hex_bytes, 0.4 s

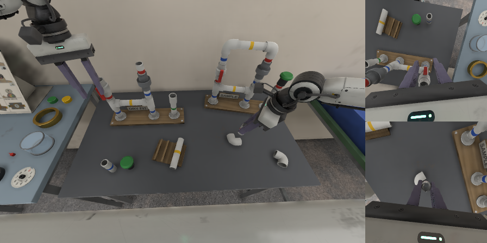R 254 476 307, -21 97 15, 58 0 82, 25. L -311 323 356, 4 99 -11, -94 0 -34, 44. Base. Head -2 54. Camera 571, 0 81 58, 100 0 0

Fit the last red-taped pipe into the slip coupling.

C6872477E7F280587BFCFBB8901AFD8158BC758A71800800800800800
